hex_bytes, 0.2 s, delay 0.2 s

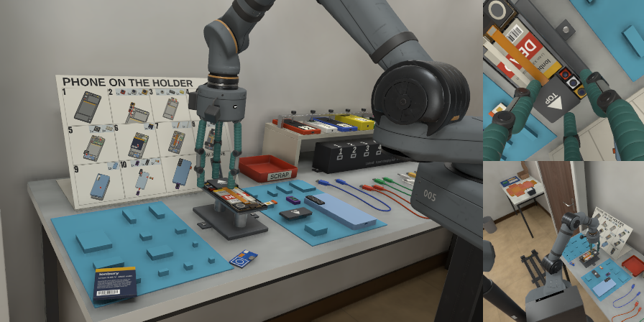R -26 314 856, 1 100 0, -83 0 -56, 59. Base. Camera 390, 3 30 95, 100 -10 0

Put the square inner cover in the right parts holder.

82A7E67A38018088039D0800800800
